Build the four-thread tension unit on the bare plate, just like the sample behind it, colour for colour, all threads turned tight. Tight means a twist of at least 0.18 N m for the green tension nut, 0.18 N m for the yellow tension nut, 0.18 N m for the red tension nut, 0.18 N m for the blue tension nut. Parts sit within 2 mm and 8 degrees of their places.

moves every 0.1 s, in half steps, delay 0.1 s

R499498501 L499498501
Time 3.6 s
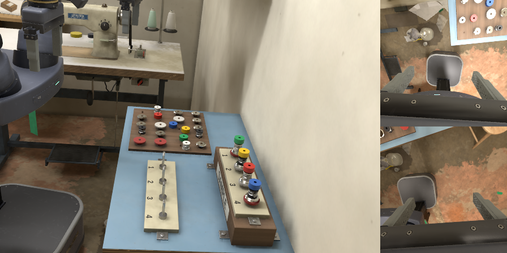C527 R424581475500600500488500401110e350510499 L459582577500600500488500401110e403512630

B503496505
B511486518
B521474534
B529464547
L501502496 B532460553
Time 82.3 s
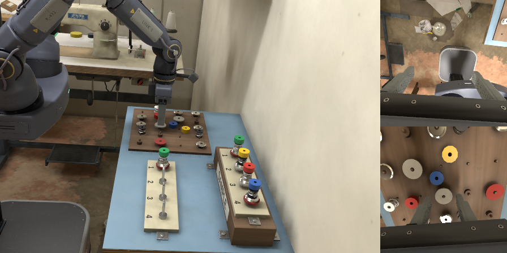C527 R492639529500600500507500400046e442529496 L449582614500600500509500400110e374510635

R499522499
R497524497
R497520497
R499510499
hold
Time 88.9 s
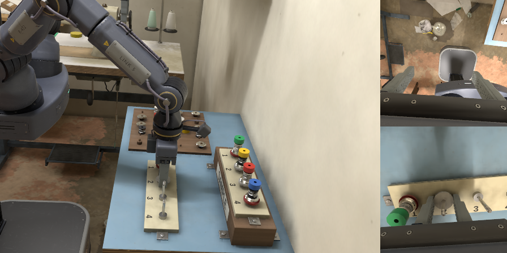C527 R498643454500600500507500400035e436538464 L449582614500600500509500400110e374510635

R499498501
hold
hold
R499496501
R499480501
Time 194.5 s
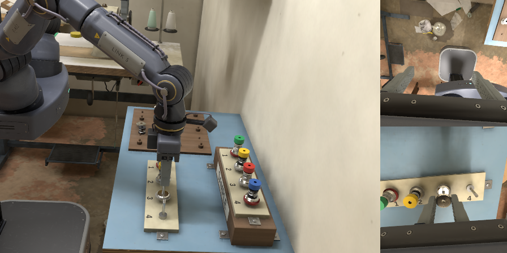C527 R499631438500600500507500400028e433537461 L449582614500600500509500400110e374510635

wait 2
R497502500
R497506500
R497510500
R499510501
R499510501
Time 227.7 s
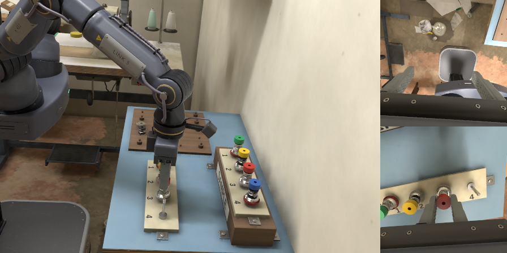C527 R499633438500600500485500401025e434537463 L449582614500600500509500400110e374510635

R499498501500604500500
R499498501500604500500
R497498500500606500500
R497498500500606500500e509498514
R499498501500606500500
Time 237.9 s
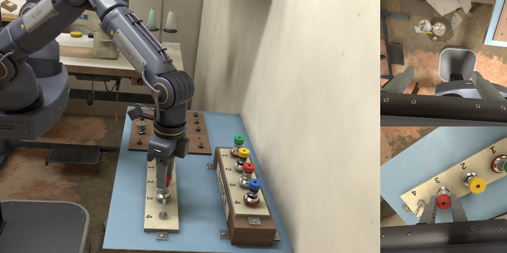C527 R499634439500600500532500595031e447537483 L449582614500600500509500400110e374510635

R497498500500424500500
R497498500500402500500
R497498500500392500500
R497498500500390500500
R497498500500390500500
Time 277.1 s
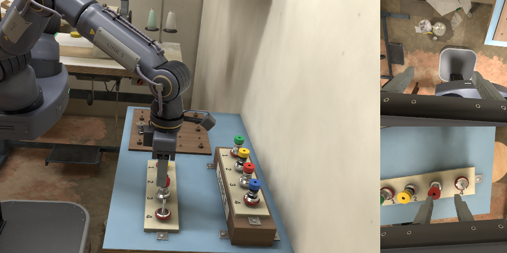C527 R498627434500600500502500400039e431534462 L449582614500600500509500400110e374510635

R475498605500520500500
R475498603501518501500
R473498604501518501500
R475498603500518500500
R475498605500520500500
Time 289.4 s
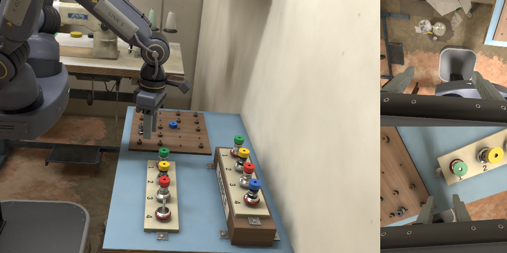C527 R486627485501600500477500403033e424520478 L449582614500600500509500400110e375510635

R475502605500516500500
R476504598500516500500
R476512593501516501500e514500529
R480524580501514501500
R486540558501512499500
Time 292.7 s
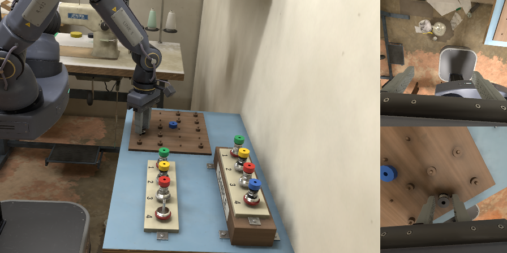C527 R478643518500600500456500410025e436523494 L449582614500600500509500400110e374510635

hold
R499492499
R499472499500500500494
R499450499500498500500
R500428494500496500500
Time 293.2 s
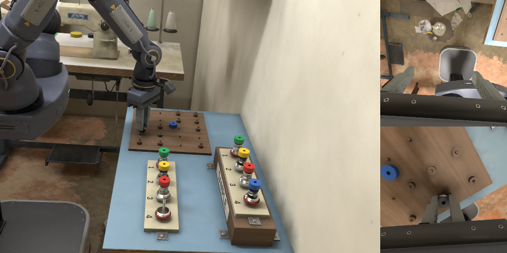C527 R478640518500600500456500410019e434522494 L449582614500600500509500400110e374510635

R504424479500494500500
R508438450500492500500
R516456425500488500500
R520476406500486500500
R521490399500484500500
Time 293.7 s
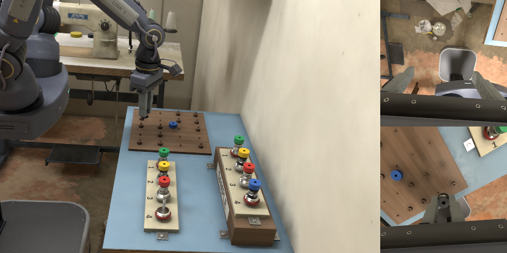C527 R481624506500600500463500407019e423517487 L449582614500600500509500400110e374510635

R521498396500482500500
R522498397500482500500
R521498396500482500500
R522500397499482499500
R521500396499482499500
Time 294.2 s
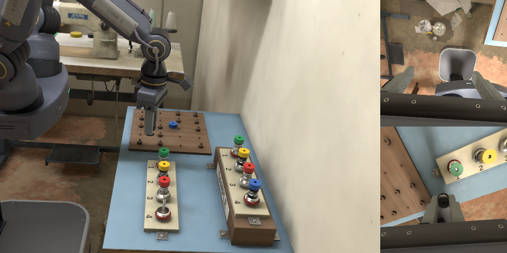C527 R487624481500600501477501403019e423520477 L449582614500600500509500400110e374510635

R521498396499482499500
R522498397500482500500
R522498397499484501500
R522500395497484500500
R521500399499484499500
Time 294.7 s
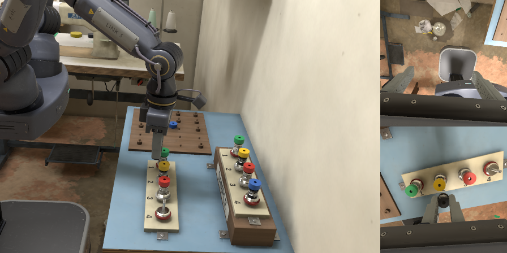C527 R494624450499600500495500400019e427527469 L449582614500600500509500400110e374510635

R521500399499484499500
R521500405499488499500
R517506417500492500500
R512512437500494500500
R506518464
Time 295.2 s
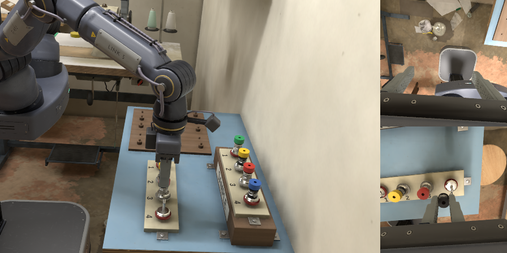C527 R499625425499600501506501400019e433539460 L449582614500600500509500400110e374510635

R502518486
hold
R497502500
hold
hold
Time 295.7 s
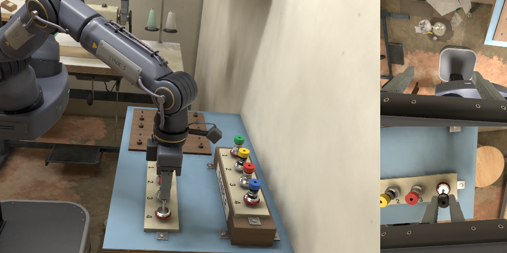C527 R500628422500600500507500400019e436543458 L449582614500600500509500400110e374510635

hold
hold
R499496504
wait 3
R499498501
R500502500
R501506501
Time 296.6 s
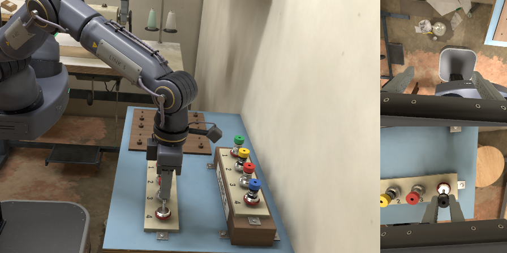C527 R500628422500600500507500400019e435543458 L449582614500600500509500400110e374510635

R499508501
R497508503
R496510502
R499510501
R499510501
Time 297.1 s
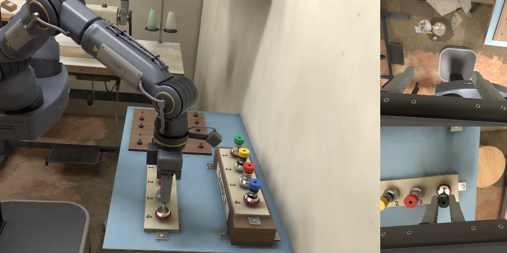C527 R500631422500600500507500400019e436544457 L449582614500600500509500400110e374510635

R499510501
R497510500
R499510501
R499508501
R499508501
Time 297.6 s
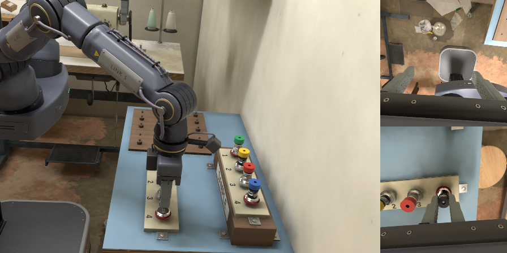C527 R501634422500600500507500400019e437545457 L449582614500600500509500400110e374510635

R497508500
R499510501
R499510501
R497506503
hold
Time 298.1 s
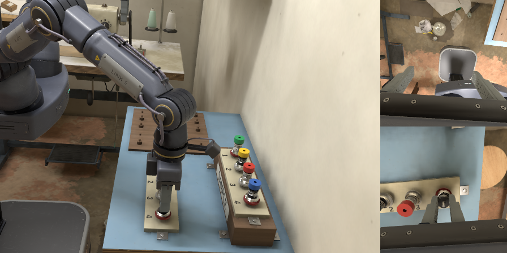C527 R501637422500600500507500400019e438547457 L449582614500600500509500400110e374510635

hold
R497498500500500500517
hold
R499498501
hold
hold
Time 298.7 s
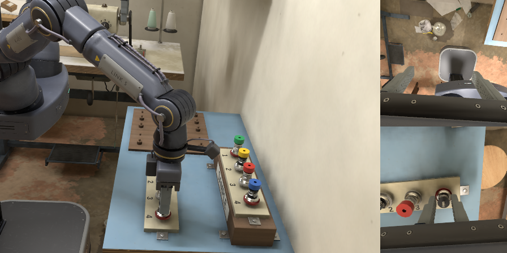C527 R501637422500600500507500400035e438547456 L449582614500600500509500400110e374510635

hold
hold
R497482503
R497460506
R498448531
R499450565
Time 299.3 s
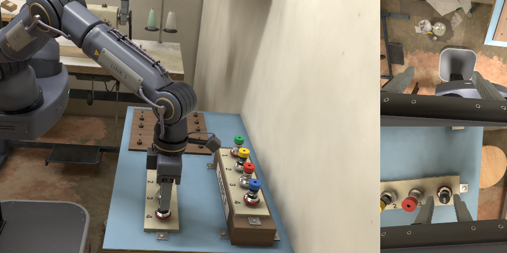C527 R501632423500600500507500400036e437545457 L449582614500600500509500400110e374510635

R498466592e483454530
R499484606
R500496610
R501496613
R498498613
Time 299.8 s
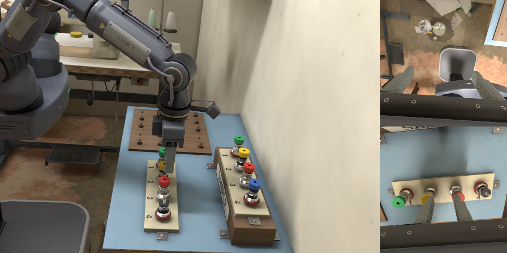C527 R501627449500600500507500400036e433534466 L449582614500600500509500400110e374510635

R498498613
R499498612
R499498612
R499498615
R499498612
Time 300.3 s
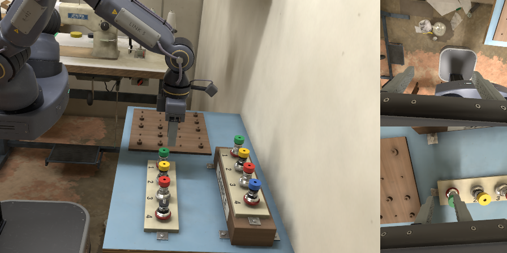C527 R501627479500600500507500400036e434528476 L449582614500600500509500400110e374510635

R498498613
R499500612
R499500612
R499500609
R498506608
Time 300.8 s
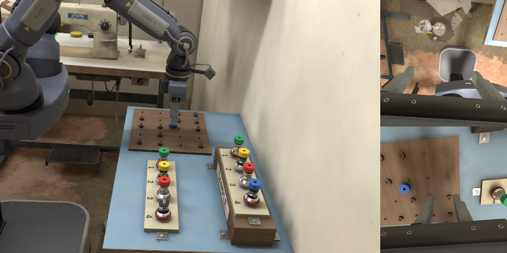C527 R501627510500600500507500400036e437526488 L449582614500600500509500400110e374510635

R499514598
R500528579
R500544561
R498548534
R498540511
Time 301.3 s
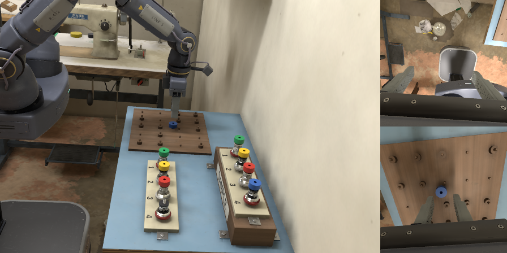C527 R501633530500600500507500400036e444530500 L449582615500600500509500400110e374510635

R497522500
R499508499
hold
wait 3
R497500497
hold
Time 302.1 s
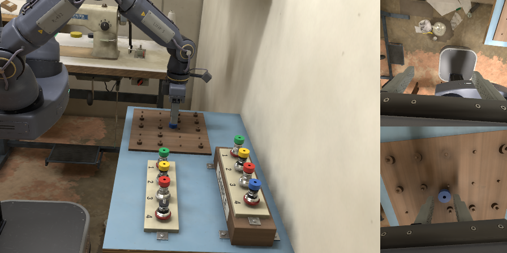C527 R501639532500600500507500400036e447533502 L449582614500600500509500400110e374510635

R498500496
hold
R499498499
hold
R497502500
R497512500
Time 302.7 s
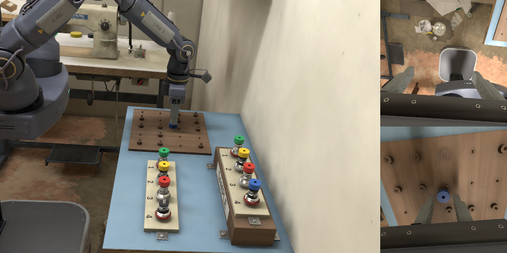C527 R501639532500600500507500400036e447533502 L449582614500600500509500400110e374510635

R499518499
R499518499
R499514499
R497508500
hold
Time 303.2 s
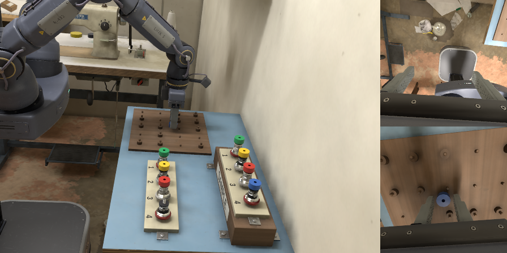C527 R501643531500600500507500400036e448534502 L449582614500600500509500400110e374510635

hold
R499498499500500500483
hold
hold
hold
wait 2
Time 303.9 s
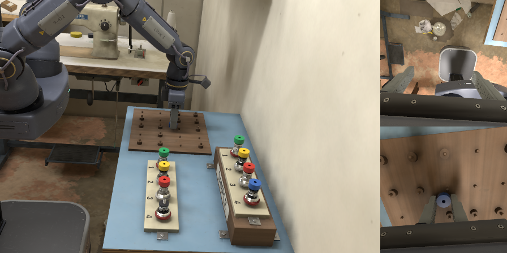C527 R501644531500600500507500400026e448535502 L449582614500600500509500400110e374510635

R499498501
R499484501e497496492
R497464500500500500490
R498440493
R498424490
R498426468
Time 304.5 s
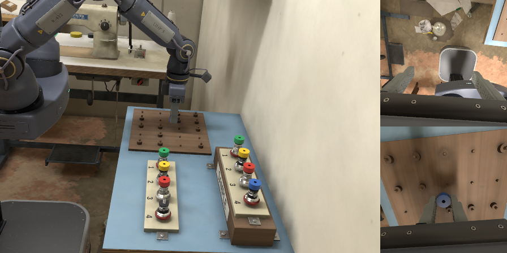C527 R501639531500600500507500400026e446532500 L449582614500600500509500400110e374510635

R498442438
R497464412500500500500
R497484401
R497494395
R497498393
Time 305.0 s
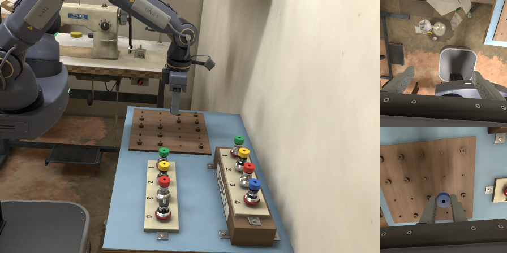C527 R501624514500600500507500400025e438526491 L449582614500600500509500400110e374510635

R497498393
R497498393
R497500393
R497500395
R497498395
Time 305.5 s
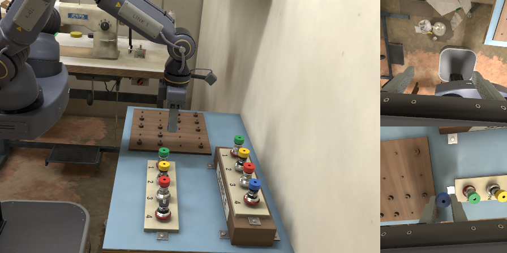C527 R501624488500600500507500400025e433526479 L449582614500600500509500400110e374510635

R498498394
R498498394
R497500398
R496498397
R497498395
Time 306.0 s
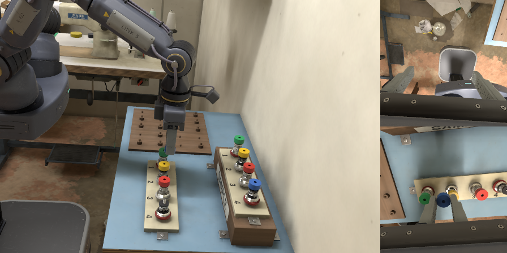C527 R501624460500600500507500400025e432530470 L449582614500600500509500400110e374510635

R498498397
R497500398
R497504410
R496508419
R497514445
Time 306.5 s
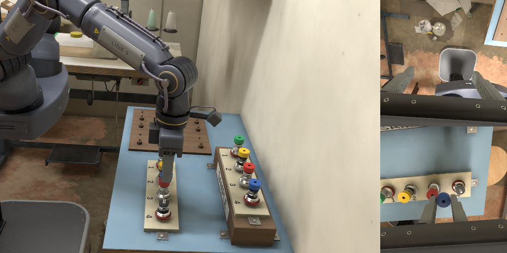C527 R500624432500600500507500400025e434538461 L449582614500600500509500400110e374510635

R499520472
R500516492
hold
hold
hold
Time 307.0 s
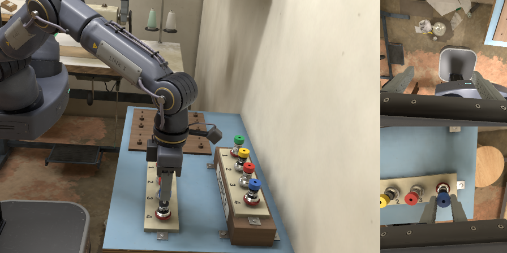C527 R500628422500600500507500400025e436543458 L449582614500600500509500400110e374510635

hold
hold
R497496503
R499496504
hold
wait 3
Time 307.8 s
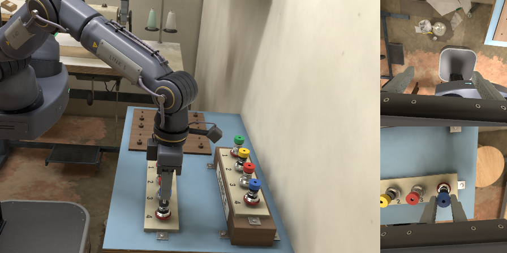C527 R500628422500600500507500400025e436543458 L449582614500600500509500400110e374510635

R496502502
R497506503
R499508501
R499510501
R497510500
R497508500
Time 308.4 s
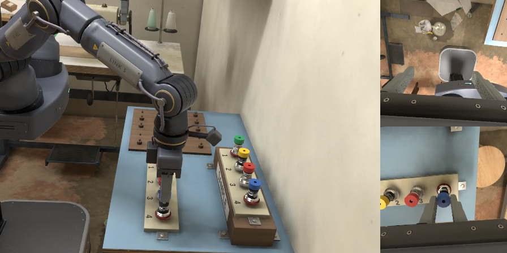C527 R500630422500600500507500400025e436544457 L449582614500600500509500400110e374510635

R499504501
hold
hold
hold
R499500501500502500500
R499500501500508500500
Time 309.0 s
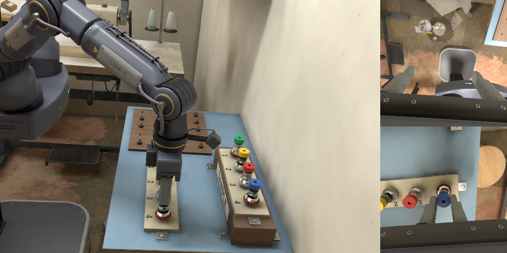C527 R500632422500600500507500400025e436544457 L449582614500600500509500400110e374510635

R499500501500516500500
R499500501500536500500
R499500501500560500500
R499500501500580500500
R499500501499592499500
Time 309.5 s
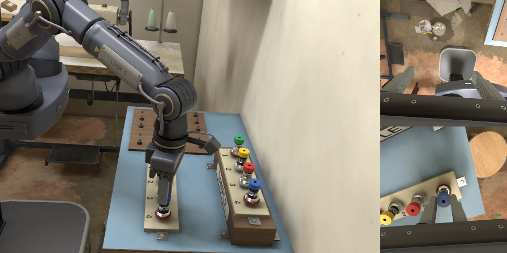C527 R500632422500600500473500404025e437544458 L449582614500600500509500400110e375510635

R499500501499600499500
R499500501500602500500
R499500501500600500500
R499500501500598500500
R499500501500600500500
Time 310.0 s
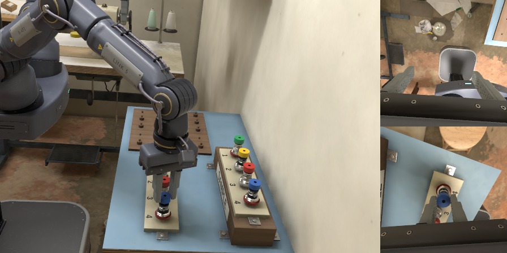C527 R500632422500600500407500462025e440543463 L449582614500600500509500400110e375510635

R499500501500600500500e507502510
R499500501500600500500
R499500501500600500500
R499500501500602500500
R499500501500602500500
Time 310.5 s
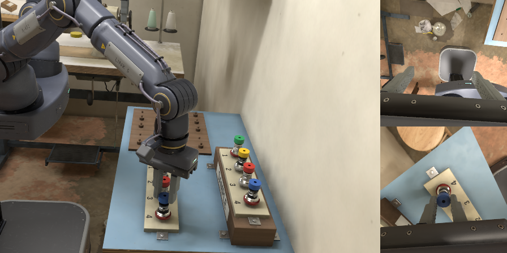C527 R500632422500600500414500551025e443543466 L449582614500600500509500400110e374510635

R497500500500598500500
R497500500500598500500
R497500500500600500500
R497500500500598500500
R497500500500580500500
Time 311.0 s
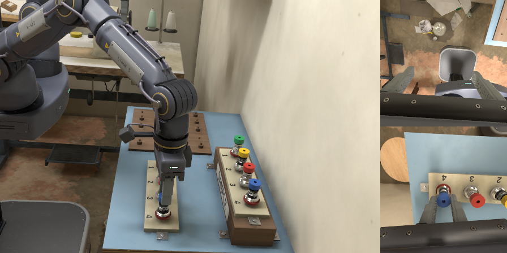C527 R501632422500600500489500599025e446544470 L449582614500600500509500400110e374510635

R497500500500560500500
R497500500500534500500
hold
hold
R497500500500498500511
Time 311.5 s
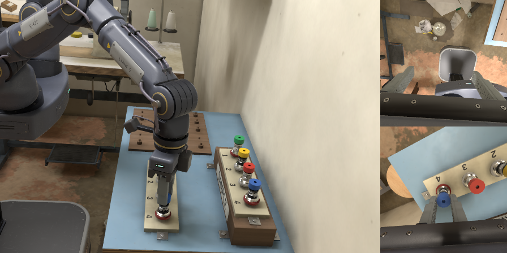C527 R501632422500600500526500596025e447545472 L449582614500600500509500400110e374510635

R497500500500492500500
R497500500500474500500
R497500500500452500500
R497498500500422500500
R499496501500398500500
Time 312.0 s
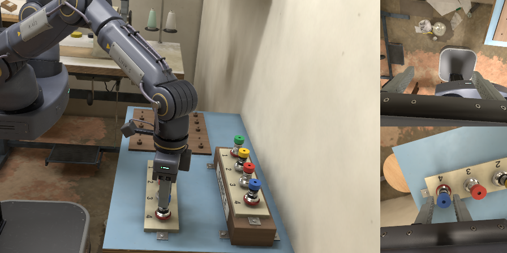C527 R500632422500600500509500600036e447544472 L449582614500600500509500400110e374510635

R499498501500388500500
R499498501500388500500
R497498500500386500500
R497498500501386499500
R496500502501388499500
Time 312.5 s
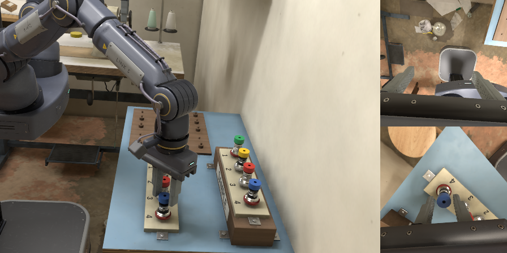C527 R501632422500600500416500554036e444544467 L449582614500600500509500400110e374510635

R497498503500388500500
R499498501500386500500
R499498501500388500500
R497500500500386500500
R499498501500390500500
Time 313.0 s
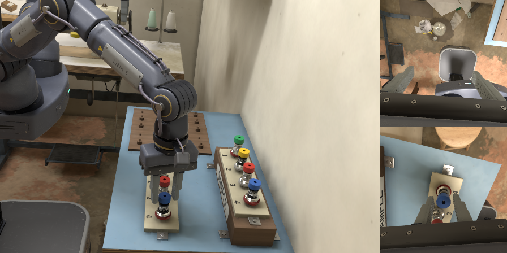C527 R500632422500600500411500455036e440544462 L449582614500600500509500400110e374510635

R499498501500388500500
R499498501500390500500
R497500503501386499500
R497500500501388499500
R497498500500386500500
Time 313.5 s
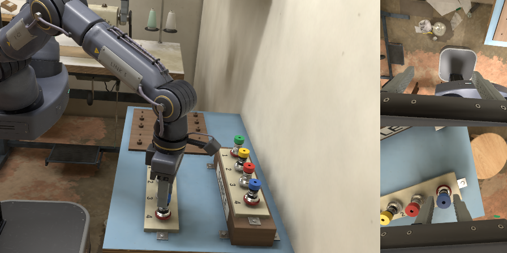C527 R500633422500600500493500400036e437544458 L449582614500600500509500400110e374510635

R499498501499386499500
R499498501499386499500
R497498503500388500500
R497500503500388500500
R499500501500388500500
